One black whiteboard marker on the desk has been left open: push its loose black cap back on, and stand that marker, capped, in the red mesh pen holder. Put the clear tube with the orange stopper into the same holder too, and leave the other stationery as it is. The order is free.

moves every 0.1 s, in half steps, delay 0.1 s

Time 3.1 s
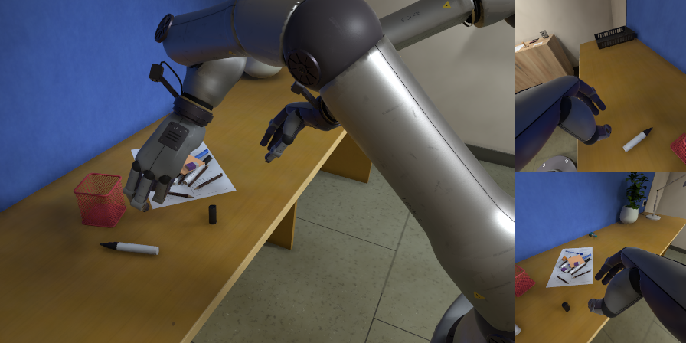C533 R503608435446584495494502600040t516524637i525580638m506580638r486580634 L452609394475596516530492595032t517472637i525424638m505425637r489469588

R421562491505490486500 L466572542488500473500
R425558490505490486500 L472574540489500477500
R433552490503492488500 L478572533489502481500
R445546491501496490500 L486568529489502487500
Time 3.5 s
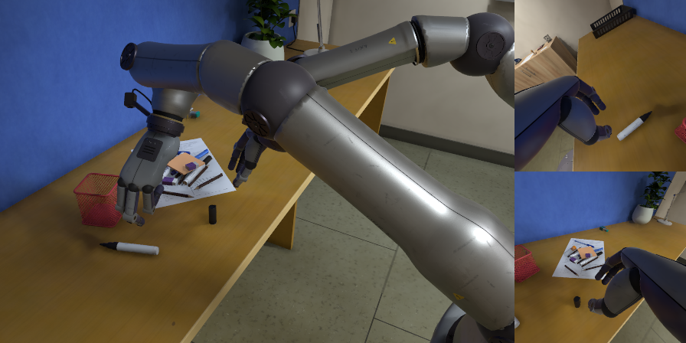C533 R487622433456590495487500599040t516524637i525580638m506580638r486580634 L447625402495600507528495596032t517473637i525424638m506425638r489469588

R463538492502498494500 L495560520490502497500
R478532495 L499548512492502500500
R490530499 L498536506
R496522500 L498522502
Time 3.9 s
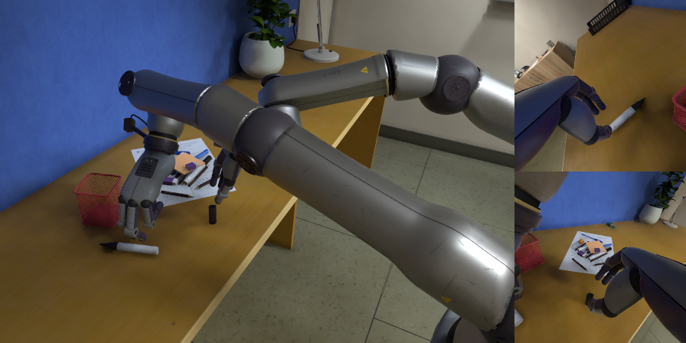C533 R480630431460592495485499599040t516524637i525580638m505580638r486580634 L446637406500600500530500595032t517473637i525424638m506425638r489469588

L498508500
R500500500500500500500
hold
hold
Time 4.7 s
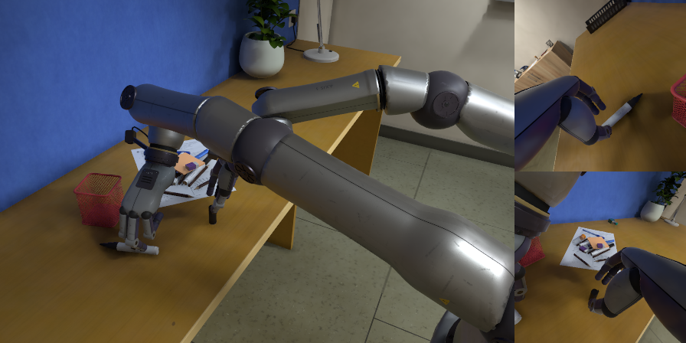C533 R478637431462592495486500599040t516524637i525580638m506580638r486580634 L446644406499600500530500595032t517473637i525424638m506425638r489469588

R496538500 L498540498
R498524500 L498528500
R500510500 L500514500
hold
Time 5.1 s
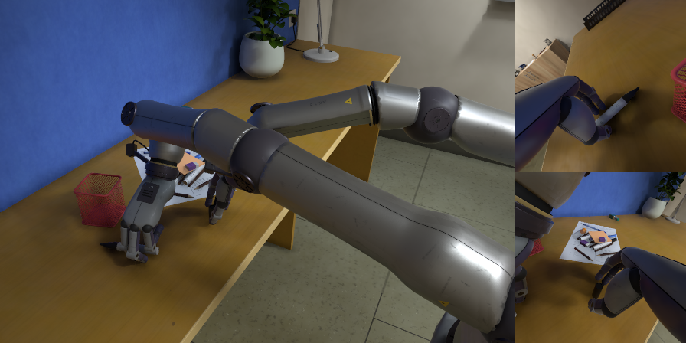C533 R477642430462593495487500599040t516524637i525580638m506580638r486580634 L445649405499600500530500595032t516473637i525424638m505425637r489469588

L502510500
hold
Rt500501500m500499500r500499500 Lt500499500i500501500m500499501
Rt500506500i500496500m500495500r501494500 L502508500t500495500i500505500m500504500
L502504500
Rt500505500i500496500m500495500r501494500 Li500505500
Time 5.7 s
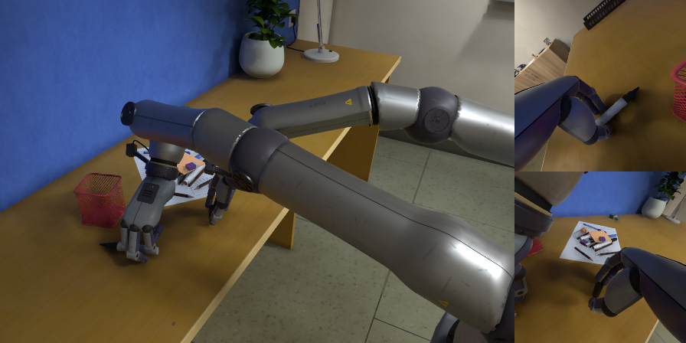C533 R477642430462593495487500599032t517528637i525577638m505576638r486576634 L446649406499600501530500595028t517471637i524428638m505427637r489469588

Rt500505500i500496500m500495500r501494500 Lt500495500i500505500m500504500
Rt500505500i500496500m500495500r501494500 L500504498t500495500i500505500m500504501
Ri500496500m500495500r501494500 Lt500495500i500505500m500504501
Rt500505500i500496500m500495500r501494500 Lt500493499i500505500m500505500
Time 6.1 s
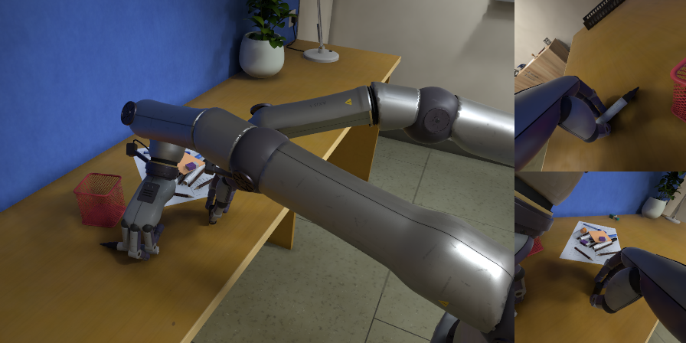C533 R477642430462593495487500599021t517533637i524572638m506570638r487569634 L445649405499600501530500595019t517468637i524433638m506432638r489469588

Rt500505500i500496500m500495500r501494500 Lt500493500i500505500m500505500
Rt500505500i500496500m500495500r501494500 Lt500498500i500501500m500505500
Rt500505500i500496500m500498500r501494500 Lm500505500
Rt500500499i500496500m500500499r501494500 Lm500506500
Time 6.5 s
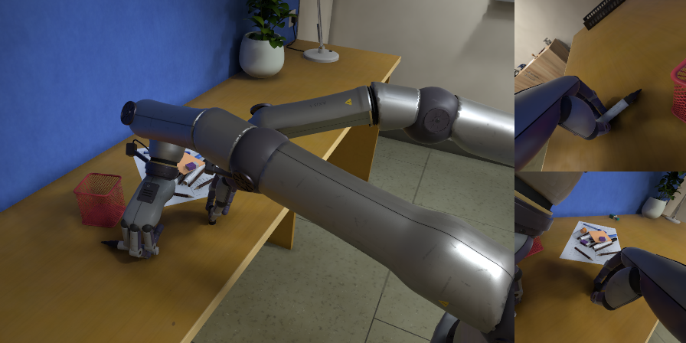C533 R477642430462593495487500599013t517537638i524568638m505566638r487561634 L445649405499600501530500595015t516467638i524435638m505437638r489469588

R500492500i500496500 L502498500t500491498i500505499m500502499r500500499
R502482500t500507498i500499499m500497499r500502500 L504486498t501482495i499509497m500504497r500501496
R506470500500500502500t501517496i500495498m500494499 L502466496502504500500t502473490i499513495m500509494r500502495
R512464503496498506500t502522493i499492497m500493498 L500450494506510498500t503471489i499515494m500513493r500501495
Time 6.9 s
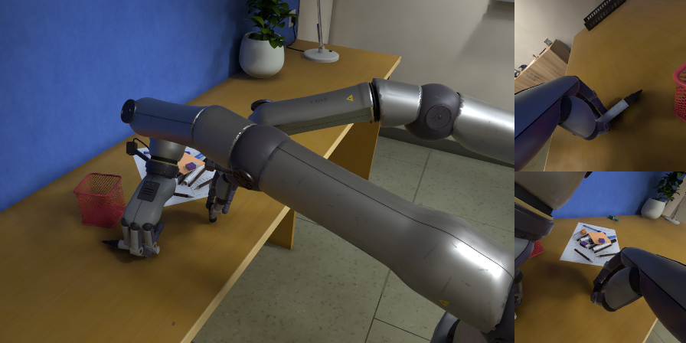C533 R478639430462592495487500599011t517539637i524567638m505566638r487560634 L446646405499600501531500595012t516464637i524436638m506437638r489470585

R519466511491498513500i499490497 L502448496510518495500m500513493r500501495
R527476518485500519500i499489496m500492496 L502454498510528495500i499516494r500501495
R531484520481502521500t501519493i499487495m500491496 L502464502510534497500r500501495
R531486522479504523500t501521492i499485495m500490496 L504470506508538502500r500501495
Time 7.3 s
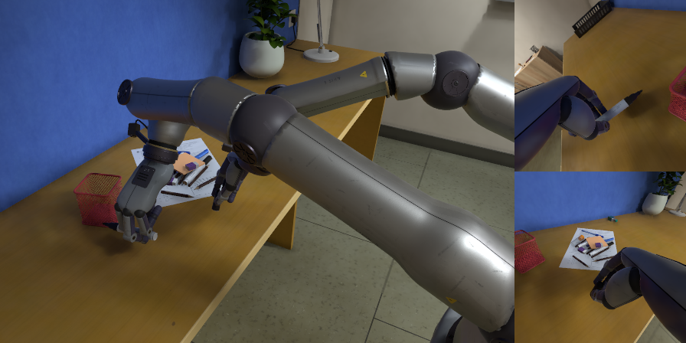C533 R483633433450586486486508599009t518541636i524567638m506566638r487561634 L446636405503600508548492587011t516464637i524436638m505437638r489471579

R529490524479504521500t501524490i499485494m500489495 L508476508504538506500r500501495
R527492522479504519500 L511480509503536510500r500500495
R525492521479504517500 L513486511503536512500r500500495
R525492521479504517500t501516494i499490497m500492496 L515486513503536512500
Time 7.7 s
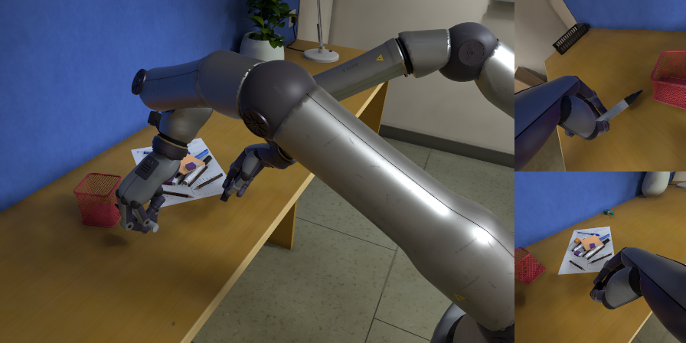C533 R488630438437574476487521597009t517541636i524567637m505566638r487561634 L448632407499599510571494570011t516464637i524436638m506437638r489472572

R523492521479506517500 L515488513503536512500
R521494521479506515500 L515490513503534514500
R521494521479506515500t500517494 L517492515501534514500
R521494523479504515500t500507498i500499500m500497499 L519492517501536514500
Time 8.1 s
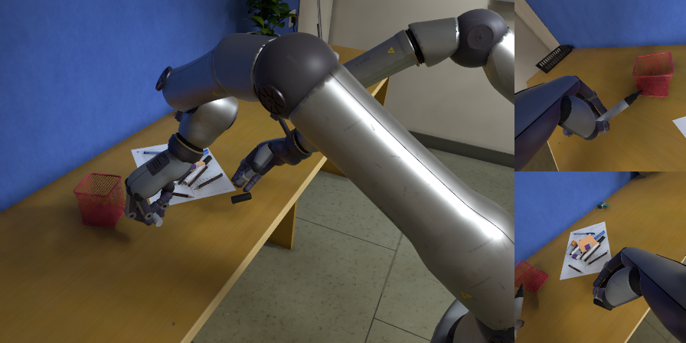C533 R492628442428561468488535593000t518550633i523561636m505559635r487561634 L452630410493599513587500548011t516464637i524436638m505437638r489472571

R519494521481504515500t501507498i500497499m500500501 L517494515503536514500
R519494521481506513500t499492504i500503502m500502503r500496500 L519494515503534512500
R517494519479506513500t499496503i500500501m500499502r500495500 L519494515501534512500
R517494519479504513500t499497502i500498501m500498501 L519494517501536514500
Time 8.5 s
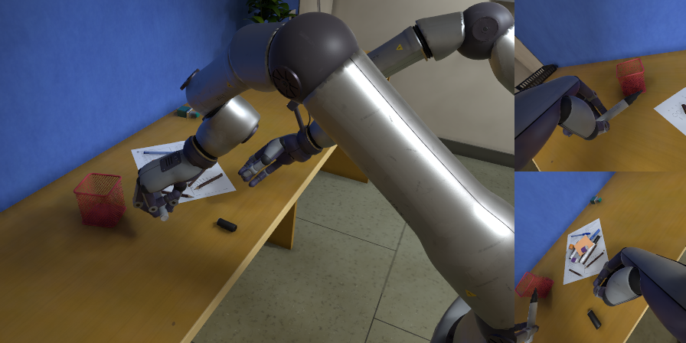C533 R496626446420547462487547587000t517546636i523563638m506561638r488558634 L456629414487598517597509523011t516464637i524436638m506437638r489472571

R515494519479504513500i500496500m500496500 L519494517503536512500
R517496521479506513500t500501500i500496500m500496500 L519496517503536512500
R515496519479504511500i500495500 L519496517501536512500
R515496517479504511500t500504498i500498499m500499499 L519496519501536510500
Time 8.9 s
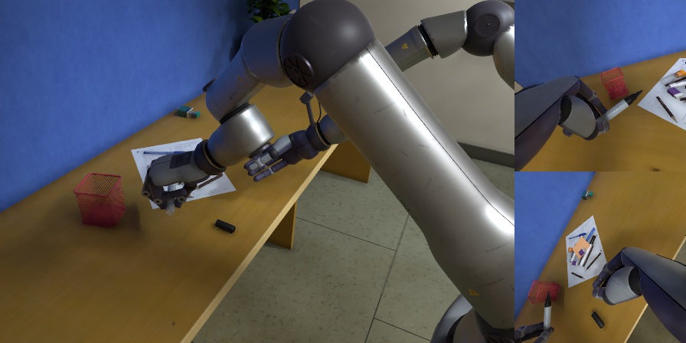C533 R499624450415533458484559579000t516546637i523559638m505557638r488556634 L460627418484596522598518496011t516464637i524436638m506437638r489472571

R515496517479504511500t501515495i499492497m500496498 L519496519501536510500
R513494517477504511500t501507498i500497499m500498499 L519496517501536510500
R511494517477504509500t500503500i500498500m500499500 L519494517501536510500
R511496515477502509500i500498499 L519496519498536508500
